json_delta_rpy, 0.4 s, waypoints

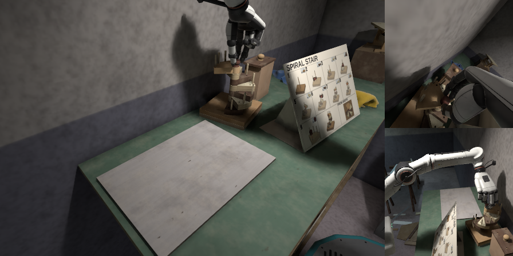R 767 -188 1089, 0 0 -100, -14 -99 0, 23, tips 22 45 176, 34 89 177, 9 90 178, -14 61 79, -31 59 72. Base. Camera 525 635 1349, 38 -73 -56, -89 -46 -1

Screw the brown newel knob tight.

{"arm": {"position": {"x": -2.5, "y": -0.2, "z": -0.8}, "rotation": {"roll": 0.1, "pitch": 0.6, "yaw": 21.7}, "grip": 0.26, "thumb": {"thumb_x": 0.0, "thumb_y": -5.9, "thumb_z": 0.1}, "index": {"index_x": 0.0, "index_y": 5.8, "index_z": 0.0}, "middle": {"middle_x": 0.0, "middle_y": 5.3, "middle_z": 0.0}, "ring": {"ring_x": 0.0, "ring_y": -2.0, "ring_z": 5.1}, "little": {"little_x": 0.4, "little_y": -2.0, "little_z": 5.1}}, "base": {"forward": 0.1, "left": 0.2, "turn_left": 0.0}}
